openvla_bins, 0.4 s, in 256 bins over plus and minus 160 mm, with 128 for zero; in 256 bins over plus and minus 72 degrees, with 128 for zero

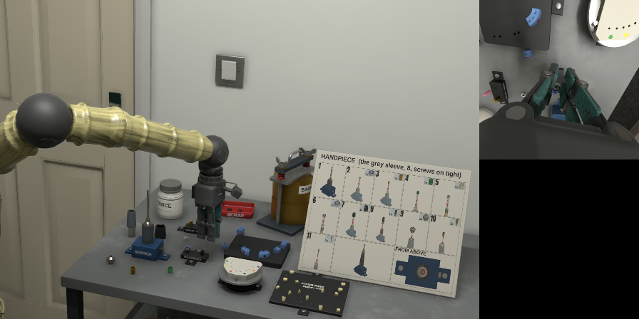R -84 197 1826, -5 94 33, -43 28 -86, 14. Base. Camera 896, 5 -94 -34

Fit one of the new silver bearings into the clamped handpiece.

115 57 104 128 128 128 1 128 128 128
